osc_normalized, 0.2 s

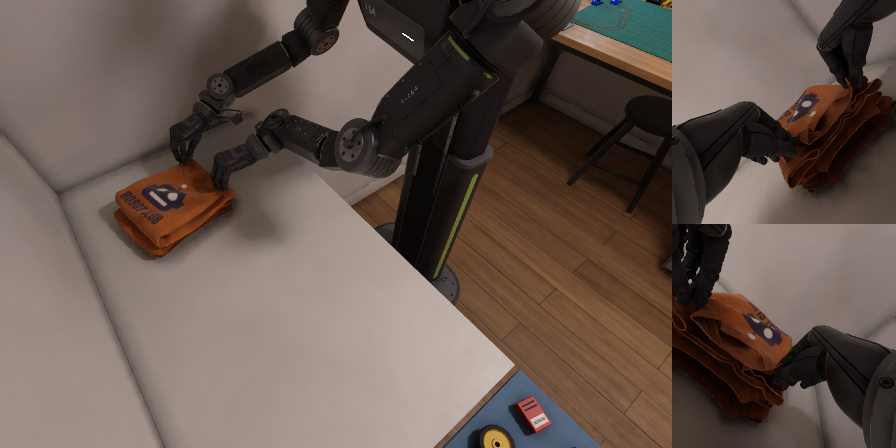R 524 -277 76, 44 19 -88, 81 35 48, 0, tips 9 32 106, 14 44 106, 1 42 107, -10 38 102, -23 40 92. L 472 -152 81, 51 0 -86, -86 -1 -51, 0, tips 13 -33 106, 19 -45 106, 3 -44 107, -11 -38 102, -23 -40 92. Base. Camera 529 539 738, -29 -54 -79, -88 48 -1

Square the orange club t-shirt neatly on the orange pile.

[0.000, 0.000, 0.000, 0.000, 0.000, 0.000, 1.00, 0.000, 0.000, 0.000, 0.000, 0.000, 0.000, 0.000, 0.000, 0.000, 0.000, 0.000, 0.000, 0.000, 0.000, 0.000, -0.002, 0.002, -0.001, 0.000, 0.000, 0.000, 1.00, 0.000, 0.000, 0.000, 0.000, 0.000, 0.000, 0.000, 0.000, 0.000, 0.000, 0.000, 0.000, 0.000, 0.000, 0.000, 0.000, 0.000, 0.000]
